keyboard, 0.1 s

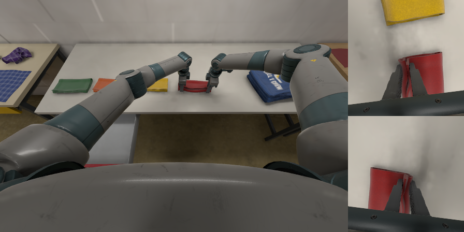R 249 706 589, 0 100 8, -7 8 -99, 18. L 56 706 602, 1 100 8, 7 -8 99, 19. Base. Head 0 62. Camera 1546, 0 88 47, 100 0 0

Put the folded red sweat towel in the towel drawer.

R> w1 x6 L> a1 f1 s1 x7
